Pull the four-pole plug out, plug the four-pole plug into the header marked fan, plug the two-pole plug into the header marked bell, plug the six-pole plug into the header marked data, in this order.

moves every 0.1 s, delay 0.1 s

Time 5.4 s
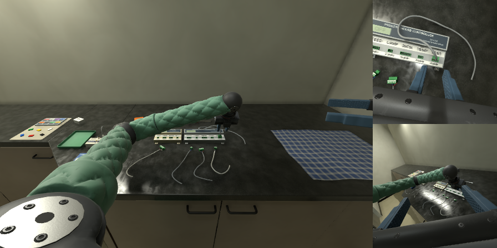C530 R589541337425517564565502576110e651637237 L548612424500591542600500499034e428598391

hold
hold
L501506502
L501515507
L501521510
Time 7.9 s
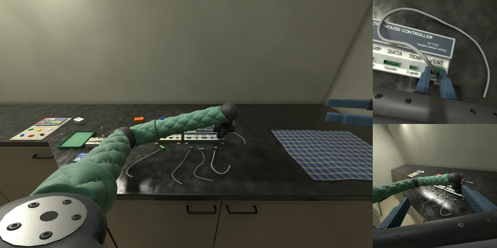C530 R589541337425517564565502576110e651637237 L549629432500591542600500500019e426603389

L501492498
L501491498
L500490498
L500490498
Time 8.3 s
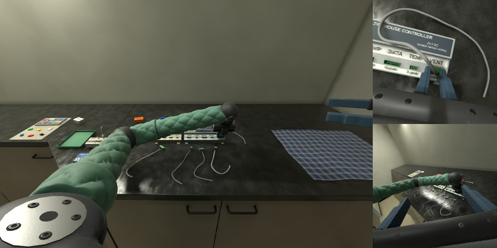C531 R589541337425518564565502576110e651637237 L549628431500591541600500500019e427603389

L500490498
L500491498
hold
hold
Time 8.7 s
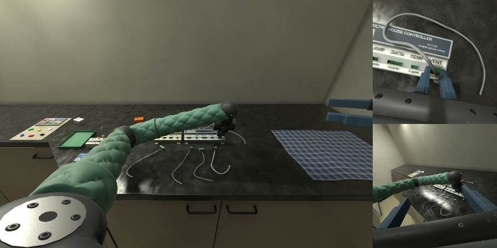C530 R589541337425517564565502576110e652637237 L549625432500591542600500500019e427602390

hold
hold
L494489498
L485481498
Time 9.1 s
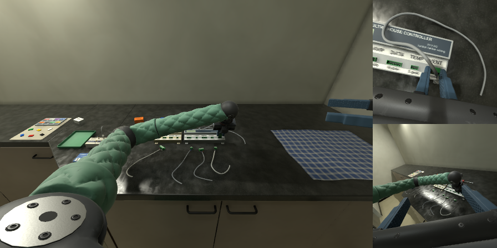C530 R589541337425517564565502576110e651637237 L549626431500591542600500500019e427602390

L470482499
L457490499
L448494500
L445497499
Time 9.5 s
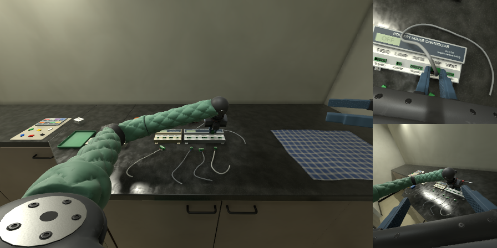C530 R589541337425517564565502576110e651637237 L535620432500591542600500500019e416598388

L443498499
L444498499
L442498499
L442498499
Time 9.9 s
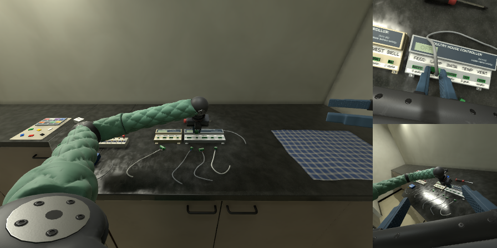C530 R590541337425517564565502576110e652637237 L511620432500591542600500500019e393591381

L444498499
L445498499
R501499498 L449499499
L454500499
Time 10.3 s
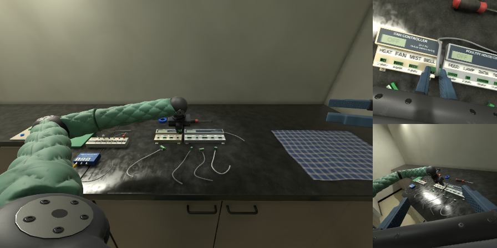C530 R590541337425517564565502576110e652637237 L488620432500591542600500500019e371579369

L463503499
L470505499
L477507499
L482507499
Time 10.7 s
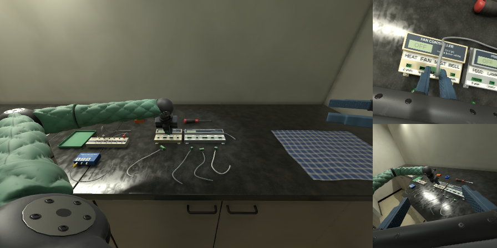C530 R590541337425517564565502576110e652637237 L473622432500591542600500500019e359567359

L489505499
L494502498
hold
L499498499
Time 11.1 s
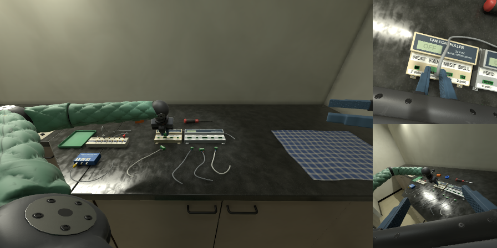C530 R590541337425517564565502576110e652637237 L469625432500591542600500500019e355562356

hold
hold
L499500498
L499502499
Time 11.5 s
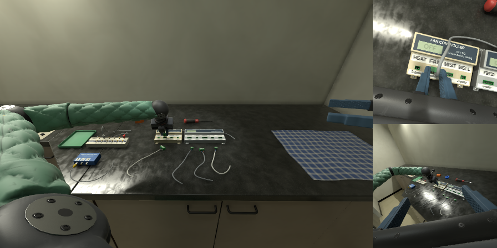C530 R590541337425517564565502576110e652637237 L469625432500591542600500500019e355562356

L499502499
L500502499
L500502498
L500502498
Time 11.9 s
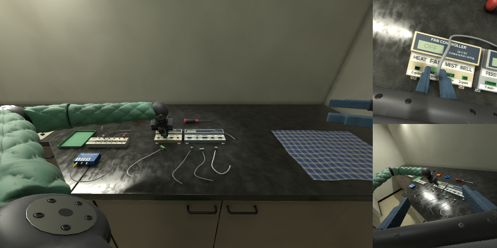C530 R590541337425517564565502576110e652637237 L469626432500591542600500500019e355562355

L500502499
L500502499
L500502499499500500500
hold
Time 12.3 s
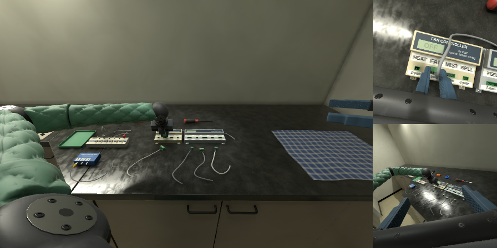C530 R590541337425517564565502576110e652637237 L469627432500591542600500500019e355562356

hold
L500503498
L500505498499500500500
L500507498
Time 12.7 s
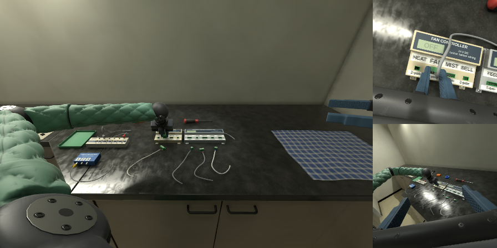C530 R590542337425517564565502576110e652637237 L469627433500591542600500500019e355563356

L500509497
L500510497498500500500
L501509497495501500500
L501508497497501500500
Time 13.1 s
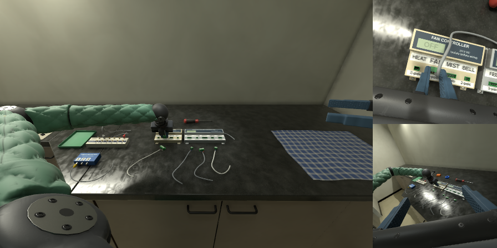C530 R590542337425517564565502576110e652637238 L469629433500591542600500500019e355563356

L501507497501500500500
L500507497500500500500
hold
L500503498498500501500
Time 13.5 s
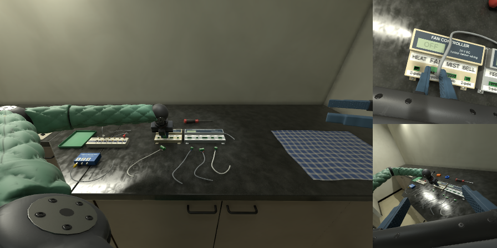C530 R590542337425517564565502576110e652637238 L469629433501591542600500500019e355563356

L501499498500500501500
L501497498
L501496498500500500515
hold
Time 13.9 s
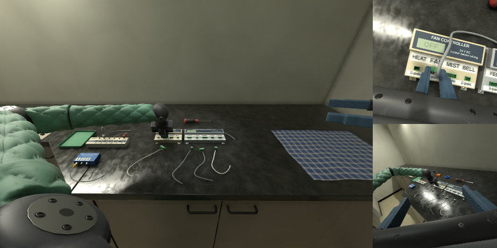C530 R590541337425518564565502576110e652637237 L469629432500591542600500500019e355563356

hold
L500497498
hold
hold
hold
